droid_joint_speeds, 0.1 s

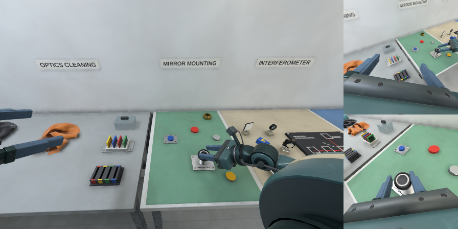R joints -47 55 24 133 -122 32 -5, 375 -316 83, 75 35 -57, 42 -91 0, 46. L joints 41 38 -9 134 -109 86 -5, 435 136 336, 59 -65 -48, -80 -55 -24, 110. Torso joints 436. Base. Camera 109 -37 529, 74 -34 -58, -42 -91 0

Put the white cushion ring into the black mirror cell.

[-0.19, 0.03, 0.38, 0.16, 0.22, 0.12, -0.02, 0.47, -0.02, 0.01, 0.02, 0.01, 0.01, 0.00, 0.00, 0.00, 0.000, 0.000, 0.000, 0.00]
